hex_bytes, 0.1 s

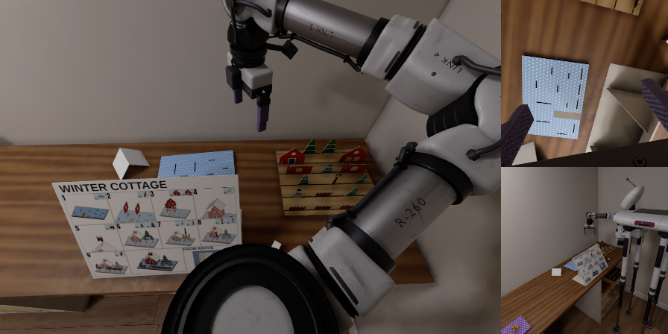R -3 322 414, 0 100 0, 47 -1 -88, 110. Base. Head 0 53. Camera 665, 0 80 61, 100 0 0

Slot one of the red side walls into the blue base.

81A8057FB80080080E000800800800800800
